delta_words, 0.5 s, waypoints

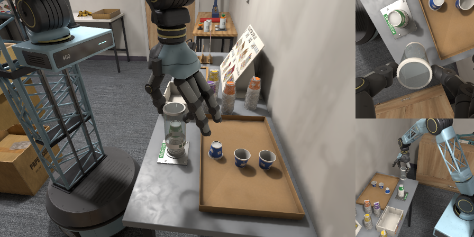R -14 301 461, 0 100 0, 84 0 -55, 53, tips 0 -40 176, 30 105 171, 0 37 178, -30 105 171. Base. Camera 1387, -1 58 82, 100 2 0

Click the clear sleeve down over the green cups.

R right 1 up 12 away 98 tipaway 0 close 15t500514497i500490505m500480494r500494504 B500500500
